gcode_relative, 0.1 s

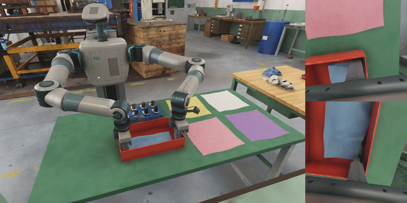R 676 24 18, 0 0 -100, 100 -1 0, 0. L 677 284 18, 0 0 -100, 100 -1 0, 0. Base. Camera 1267 0 653, -83 23 -51, 28 96 -3

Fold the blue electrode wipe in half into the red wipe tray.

T1 G91 G1 X0.3 Y0.5 Z-0.5
T2 G91 G1 X0.4 Y-0.7 Z-0.6 A0.0 B0.0 C0.0 S0.2
